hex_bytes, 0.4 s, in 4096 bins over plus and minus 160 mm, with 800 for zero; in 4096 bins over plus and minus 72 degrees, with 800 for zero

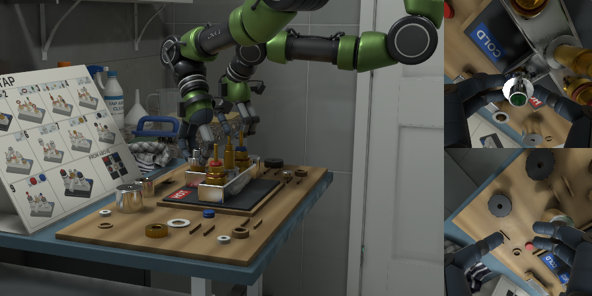R 32 288 1497, 0 100 0, 60 0 -80, 38, tips 0 -28 130, 12 27 131, -12 27 130. L -50 303 1276, 0 100 0, 45 0 -89, 32, tips 0 26 128, 12 -23 130, -12 -23 129. Base. Camera 379, 0 21 98, 100 0 0

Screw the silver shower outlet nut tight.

8008057FD800800800B3880080080080080080080080080080880A7FD800802D42DE48007D97FC8008207FF80081C7FC800800800
